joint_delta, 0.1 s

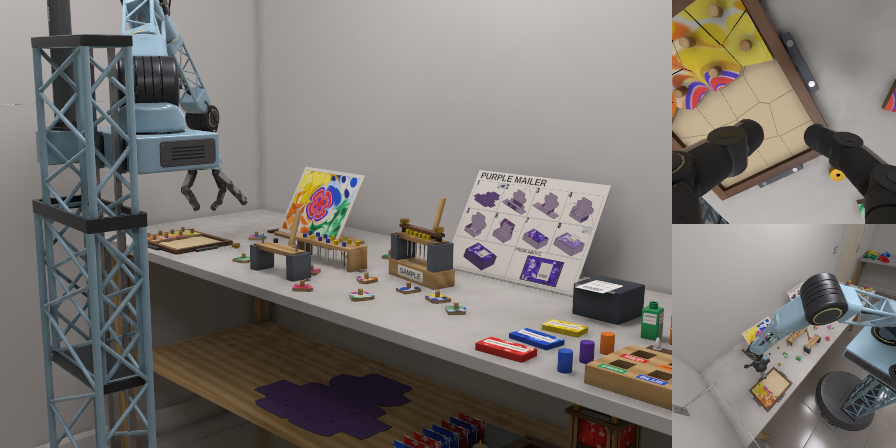R joints -66 59 -22 89 33 37 57, 521 575 122, 0 1 -100, 87 -48 0, 32, tips 0 -29 176, 30 123 158, 0 27 178, -30 122 159. Torso joints 681. Camera -823 -1824 583, 61 77 -19, 79 -62 0

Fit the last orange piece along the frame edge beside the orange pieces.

R549442527583463467324501t500499500i500501499m500499500r500503498
